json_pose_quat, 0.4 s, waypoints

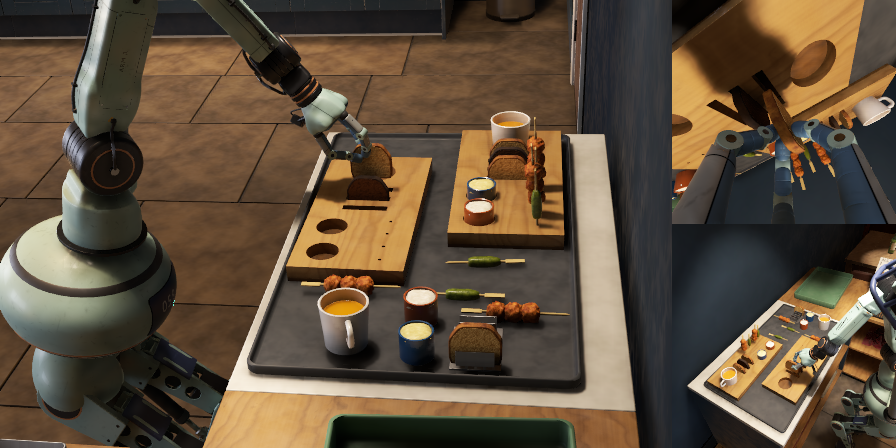R 397 219 923, 60 6 -80, 69 48 55, 10, tips 0 -12 145, 16 9 146, -9 3 144. Base. Camera 717 -1623 1837, -18 85 -50, 98 16 -7
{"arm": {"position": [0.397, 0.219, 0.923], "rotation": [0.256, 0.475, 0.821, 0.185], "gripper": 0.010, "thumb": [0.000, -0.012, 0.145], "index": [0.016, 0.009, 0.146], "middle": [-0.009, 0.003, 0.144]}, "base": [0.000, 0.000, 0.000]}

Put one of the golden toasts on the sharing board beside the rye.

{"arm": {"position": [0.396, 0.219, 0.907], "rotation": [0.253, 0.474, 0.823, 0.185], "gripper": 0.000, "thumb": [0.000, -0.009, 0.143], "index": [0.008, 0.004, 0.143], "middle": [-0.004, 0.004, 0.143]}}
